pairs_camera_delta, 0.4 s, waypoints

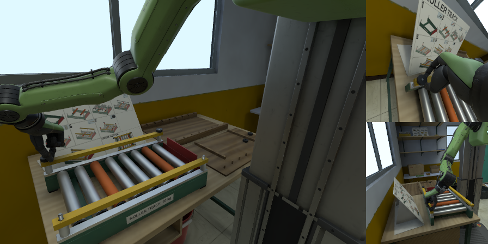R -415 107 598, -2 94 33, -1 -33 94, 2, tips 7 35 122, 19 59 124, 7 45 63, -10 43 56. Base. Camera 445, 4 -94 -34

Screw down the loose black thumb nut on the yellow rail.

position x=-4 y=+2 z=-1 rotation rx=-0.3 ry=-0.6 rz=+0.1 grip=+20 thumb thumb_x=+7 thumb_y=-14 thumb_z=+1 index index_x=-2 index_y=+15 index_z=+1 middle middle_x=+0 middle_y=-1 middle_z=+6 ring ring_x=+0 ring_y=-2 ring_z=+6 | base forward=+0 left=+0 turn_left=+0.0
